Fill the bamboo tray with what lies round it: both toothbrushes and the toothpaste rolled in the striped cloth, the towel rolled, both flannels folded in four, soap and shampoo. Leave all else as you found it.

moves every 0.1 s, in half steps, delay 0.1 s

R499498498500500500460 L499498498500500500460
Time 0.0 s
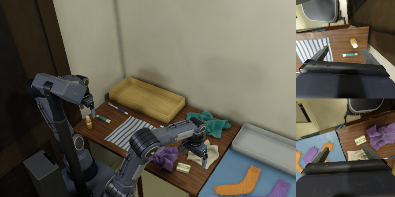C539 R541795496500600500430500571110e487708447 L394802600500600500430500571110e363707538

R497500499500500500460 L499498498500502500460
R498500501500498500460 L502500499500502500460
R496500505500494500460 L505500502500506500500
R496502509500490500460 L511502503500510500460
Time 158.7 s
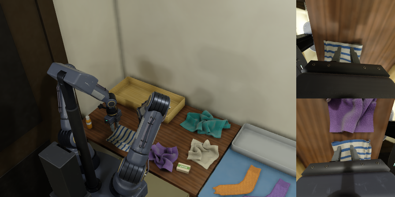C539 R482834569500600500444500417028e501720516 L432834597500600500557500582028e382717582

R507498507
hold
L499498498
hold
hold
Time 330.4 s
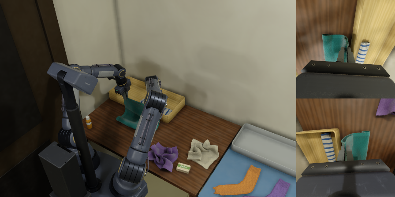C539 R498809609508599512444514418005e497725527 L449810642508599511556486582008e388722588

R506550508 L506548508
R502558503 L503556505
R500566500 L503564501
R501560497 L500558500
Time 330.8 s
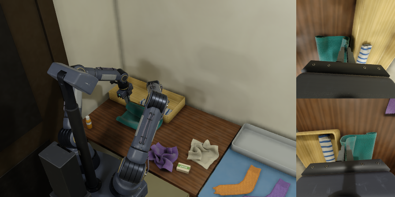C539 R499820611508599512444514418005e498730532 L450821644508599511556486582008e392726593

R501546497 L502542499
R501524497 L501522497
hold
L499498498
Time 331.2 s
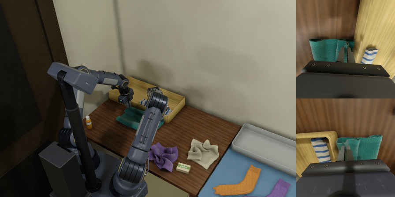C539 R499830611508599512444514418005e499734535 L451831645508599511556486582008e394730596

hold
R499498498500500500519 L499500498500500500516
R501498497
L499498498
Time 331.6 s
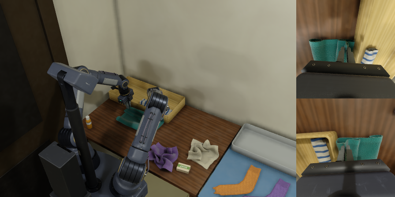C539 R499830611508599512444514418005e499734535 L450831645509599511556486582008e394730596

L499496498501500502500
R499498496499500498508 L499492498501500502522
R498484494497500499500 L499480496498502501500
R496468491497500502500 L497466492497500502500
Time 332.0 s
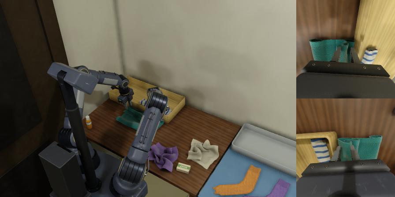C539 R499830611508599511444514418030e499734535 L450830645508599512556486582030e394730596

R492458488498500504500 L494460487497500502500
R490464485497500502526 L491462484497500502526
R485478479495500503500 L486478476495500503500
R481494469493500505500 L479494470493500505500
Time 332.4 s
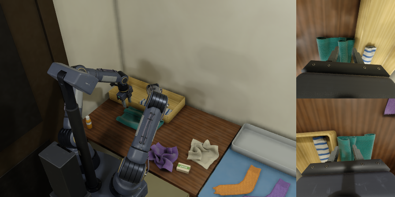C539 R498823608506599509444511418051e499731533 L449823642506599509557489582051e392727594

R474506459493500505500 L473506461493500505500
R467510450495500503500 L466510451493500505500
R461512444495500503500 L461510444495500503500
R460512442493500505500 L462512441495500503500
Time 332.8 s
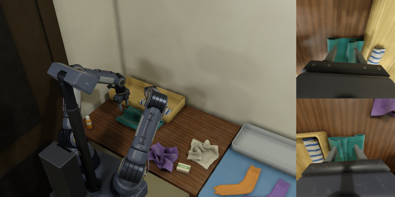C539 R492824600503600505443506418056e499728530 L443825634503600504557495582056e389724591

R462512446493500505500 L464512445493500505500
R469510451495500503500 L469510451
R477508463497500502500 L475506464497500502500
R482504474 L482504474497500502500
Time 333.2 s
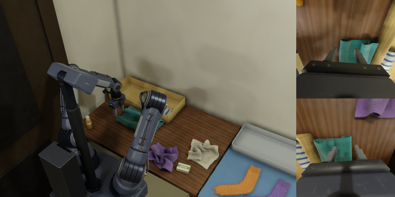C539 R485827590501600501443501418056e498724526 L436827623501600501557499582056e385721587

R491502487498500501500 L491502487
hold
hold
hold
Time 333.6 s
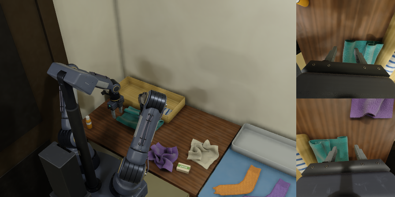C539 R483828587500600500443500418056e497723525 L434828621500600500557500582056e384720586

R500506500 L502506499500500500497
R501516502 L503516501501500502497
R503530505 L506530505
R506538508 L507538507
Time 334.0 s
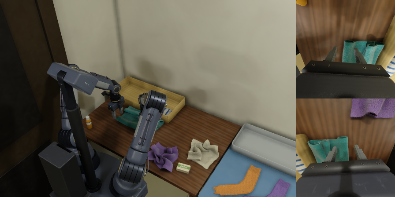C539 R483830588500600500443500418056e497724526 L434830622499600500557500582053e385721587

R506542508 L507542507
R506540508501500502500 L507540507
R505534507 L506532505
R503522505 L504522502
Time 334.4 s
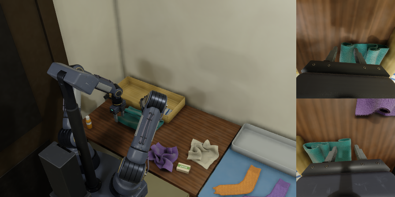C539 R484839590500600500443500418056e498729531 L436839624499600500557500582053e389725592

R501510502 L503510501
L500502500
hold
hold
hold
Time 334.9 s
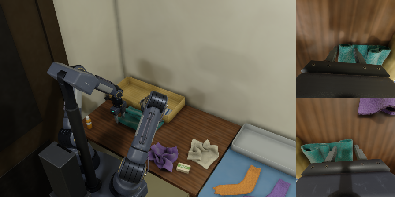C539 R485841591500600500443500418056e498731533 L436841624499600500557500582053e390727594

hold
R501500497 L501500497
hold
R501502497 L501502497
R499502498500500500490 L499502498500500500493
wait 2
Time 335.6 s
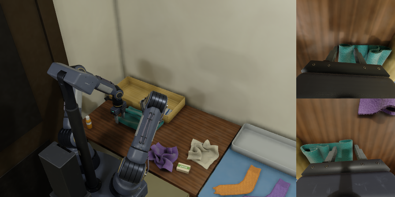C539 R485841591500600500443500418056e498731533 L437841624499600500557500582053e391727594

R501500497500500500497
R501500497500500500490
L501500497
R501500497500500500510 L501502497
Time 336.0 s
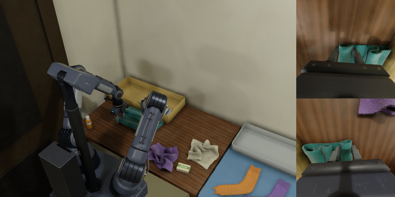C539 R485841591500600500443500418037e498731533 L437841624499600500557500582046e391727594

hold
hold
R499500498
R499500498500500500490 L499500498500500500490
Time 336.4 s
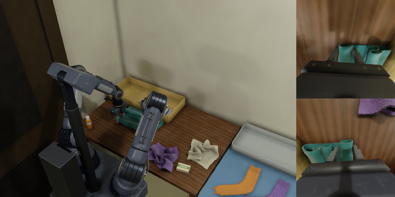C539 R485842591500600500443500418047e498731533 L437842624499600500557500582046e391727594

R499500498500500500490 L499502498500500500490
R499502498500500500490 L501502497500500500490
hold
R501500497
hold
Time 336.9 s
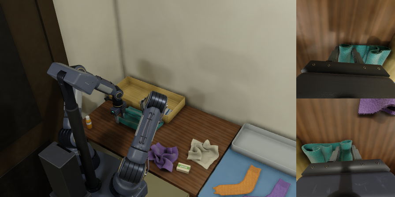C539 R485842591500600500443500418037e498731533 L437842624500600501557500582037e391727594

R501502497500500500492 L498500497500500500493
hold
L498502497
hold
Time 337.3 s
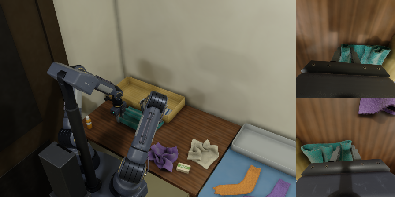C539 R485842591500600500443500418029e498731533 L437842624500600501557499582029e391727594

R499500496500500500492 L499502498498500501490
L499502498498500501490
R501502497
L498500497
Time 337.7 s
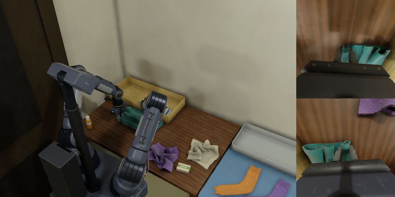C539 R485842591500600500443500418022e498731533 L437842624500600500557500582020e391727594

R501502497500500500490 L498500497500500500490
R501500497500500500490 L498502497500500500490
R501502497500500500492 L499502498500500500494
R499502498500500500492 L499502498500500500493
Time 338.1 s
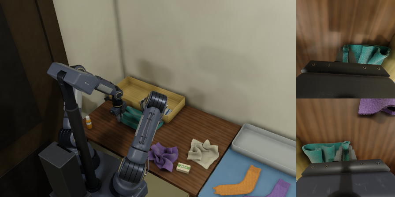C539 R485842591500600500444500417015e498731533 L437842624500600500557500582013e390727594

R501502497500500500493 L499502498500500500494
R501502497500500500493
R501500497500502500493 L499500498499500503494
L498500497499500503495
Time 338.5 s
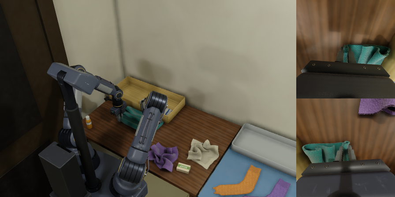C539 R485842591500600500444500417014e498731533 L437842624500600501557499582011e390727594

R501502497500500500500 L499502498500500500494
hold
hold
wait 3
R499488496 L498488497
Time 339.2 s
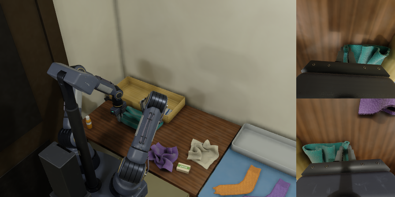C539 R485842591500600500443500418014e498731533 L437842624500600500557500582011e390727594

R499472496 L497472495
R498448494500500500494 L497446495
R498428494500500500494 L495426493
R497410492499500498494 L495410493
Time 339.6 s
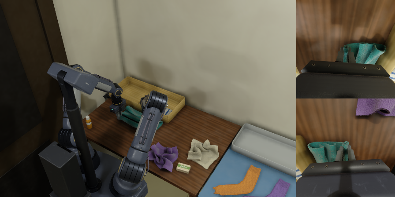C539 R484835590499600500443500418012e498729530 L436835624500600500556500583011e388724591

R496404491499500498495 L494404492
R495404489500500500495 L493404490
R495410486500502500495 L492408488498502501500
R491414484 L490414485
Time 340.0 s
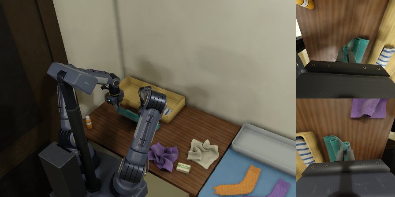C539 R483815588499600500443499418010e497721521 L435815622500600500557500582011e382717582

R488414479 L485414479
R482418471 L481416472
R478414464 L476412465
R473416458 L472416459
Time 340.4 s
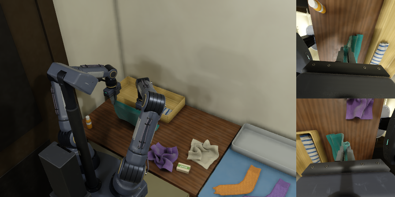C539 R480798584500600500443499418010e495715512 L432798618500600500557500582011e375712573

R470420453 L468420454
R470432453 L468432454
R469440451 L467440452
R465454449 L465454449
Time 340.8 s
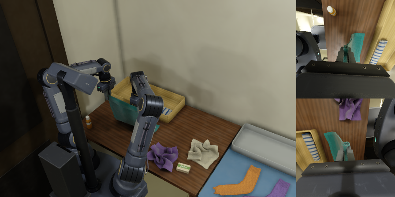C539 R474782575500600500443500418010e493710501 L426782608500600500557500582011e367708561

R463462443 L461462444
R459466438 L457466438
R456468433 L453468433
R456472436 L456472436
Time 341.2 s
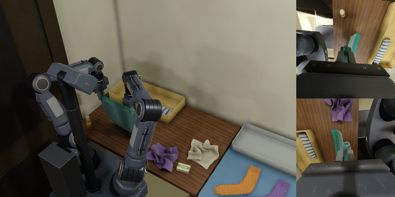C539 R466774563500600500443500418010e491707491 L417774597500600500557500582011e359707549

R459476441 L459476441
R470480453 L468480454
R481482469 L479484470
R499486496502500499500 L498486497502500499500
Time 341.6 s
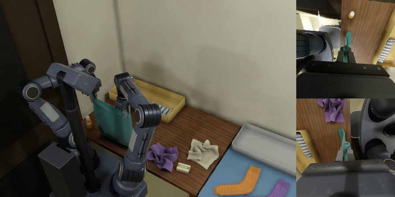C539 R459769552500600500443500418010e490706482 L410769586500600500557500582011e351709536

R514488520503500498500 L513488518
R528490537505500497500 L526490538504500499500
R535490547505500497500 L533492548506500498500
R531492542505500497500 L531492542507500495500
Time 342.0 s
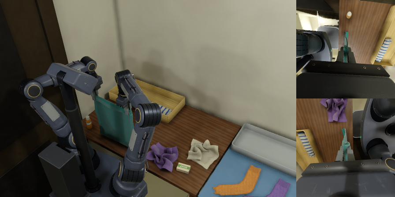C539 R462767557501600502443502418010e490706483 L413767591500600502557498582011e352709538

R523496530505500497500 L522494531
R512496514 L511496516503500498500
R505498504
hold
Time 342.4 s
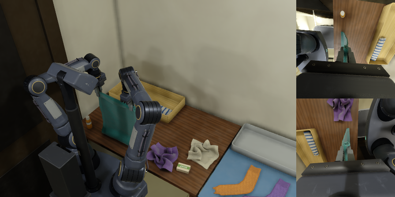C539 R466766563502600504443504418010e491706487 L417766596502600504557495582011e356708544

hold
hold
hold
hold
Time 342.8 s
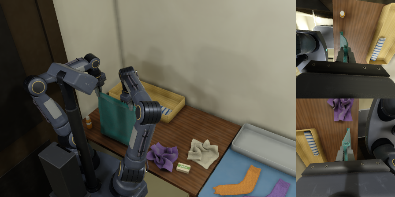C539 R466766563502600504443504418010e491706487 L417766596503600504557495582011e356708544

hold
hold
hold
hold
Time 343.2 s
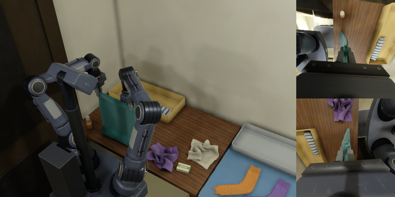C539 R466766563502600504443504418010e491706487 L417766596503600504557495582011e356708544

hold
hold
hold
hold
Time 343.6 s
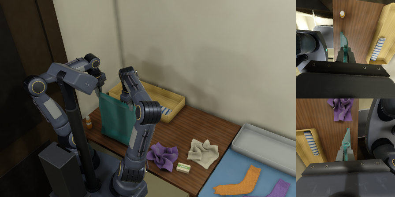C539 R466766563502600504443504418010e491706487 L417766596503600504557495582011e356708544

hold
hold
hold
hold
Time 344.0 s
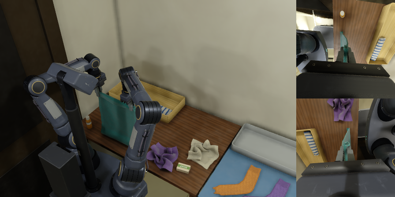C539 R466766563502600504443504418010e491706487 L417766596503600504557495582011e356708544

hold
hold
hold
hold
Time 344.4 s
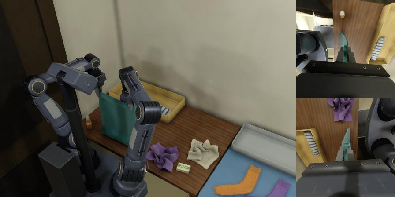C539 R466766563502600504443504418010e491706487 L417766596503600504557495582011e356708544

hold
hold
hold
hold
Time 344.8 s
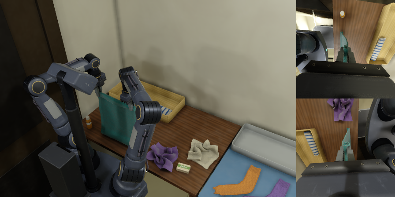C539 R466766563502600504443504418010e491706487 L417766596503600504557495582011e356708544

hold
hold
hold
hold
hold
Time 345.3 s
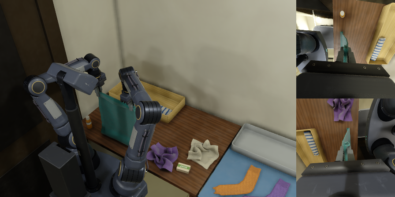C539 R466766563502600504443504418010e491706487 L417766596503600504557495582011e356708544

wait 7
R494508487 L491508487
R486518476499500498500 L484518477
R481528469 L479528470498498501500
R485534474 L482534474
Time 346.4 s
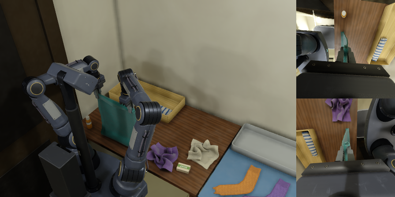C539 R464769560503600503443504418010e491706486 L415769594503600504557495582011e354708542

R496538491 L494538492500500500500
R508540509503500498500 L506540508502500499500
R521544527505500497500 L518544526503500498500
R528546537507500495500 L526544538507500495500
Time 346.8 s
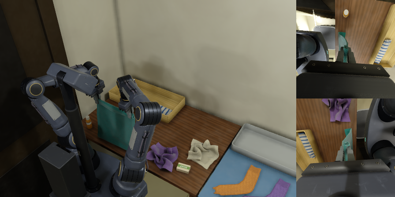C539 R464777560504600504443505418010e491706485 L415777593503600504556495582011e354708540

R535548544507500495500 L531548544508500494500
R536550545508500494500 L533550548508500494500
R537556550508500494500 L534556549509500496500
R539564553508500494500 L536562553509500496500
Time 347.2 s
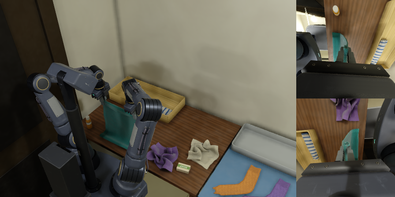C539 R470788569506599508444510418010e492707492 L421788603506599508556490582011e359707549

R544570557508500494500 L539568556508500494500
R547574560510500493500 L542572561508500494500
R548576562510500493500 L544576564510500493500
R548572562510500493500 L542574564510500493500
